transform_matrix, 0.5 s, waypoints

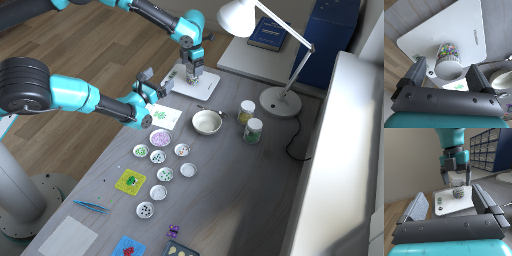R 683 285 873, 47 87 12, 88 -48 1, 94. L 785 414 840, 1 0 -100, 61 -79 1, 85. Camera 921 -551 1615, -9 63 -77, 99 15 1
right matrix: -0.070 0.878 0.474 0.683 -0.100 -0.479 0.872 0.285 0.993 0.013 0.121 0.873; gripper: 0.094
left matrix: 0.791 0.612 0.010 0.785 0.612 -0.791 0.001 0.414 0.009 0.006 -1.000 0.840; gripper: 0.085

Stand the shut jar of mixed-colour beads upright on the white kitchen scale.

left matrix: 0.791 0.612 0.012 0.774 0.612 -0.791 0.002 0.410 0.011 0.006 -1.000 0.871
